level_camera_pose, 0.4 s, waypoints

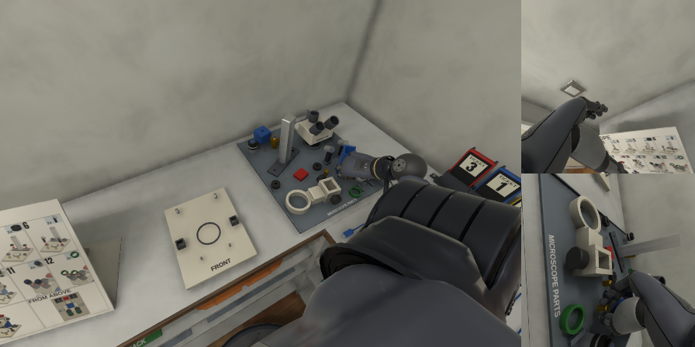R 288 598 484, 20 86 46, -92 0 40, 8, tips 16 35 124, 24 57 125, 6 59 126, -10 40 59, -21 39 54. L -475 202 177, 0 100 0, 65 0 -76, 96, tips 15 12 123, 21 -106 124, 4 -106 125, -13 -107 122, -28 -104 102. Base. Head -40 50. Camera 645, 0 77 64, 100 0 0
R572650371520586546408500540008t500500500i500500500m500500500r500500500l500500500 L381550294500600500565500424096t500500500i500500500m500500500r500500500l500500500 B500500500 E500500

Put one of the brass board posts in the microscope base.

R572646371520586546408500540000t500512496i499496498m500493497r500501498l500502498 E500499
